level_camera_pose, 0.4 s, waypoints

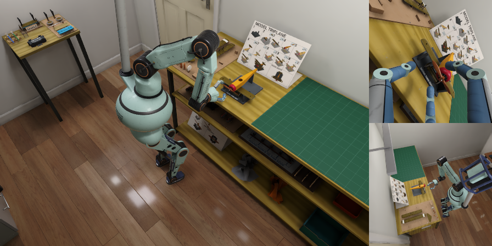R 163 1128 1194, 56 34 76, 81 -42 -41, 68, tips 0 -42 146, 36 21 147, -36 21 146. Base. Camera 2016, -3 77 64, 100 4 0
R541782549556534576581458459068t500500500i500500500m500500500 B500500500

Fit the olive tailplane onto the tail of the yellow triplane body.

R533779563525566571597484480069t500501500
